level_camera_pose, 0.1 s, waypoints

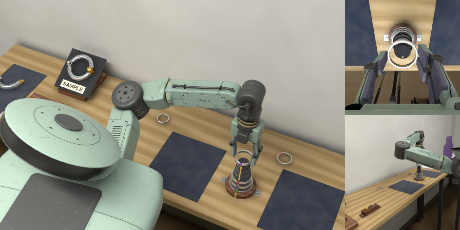R 194 1264 1061, 0 100 0, 89 0 -46, 56. Base. Camera 2246, -1 72 70, 100 2 0
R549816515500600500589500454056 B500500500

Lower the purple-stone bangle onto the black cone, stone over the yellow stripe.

R548829515500600500589500454047
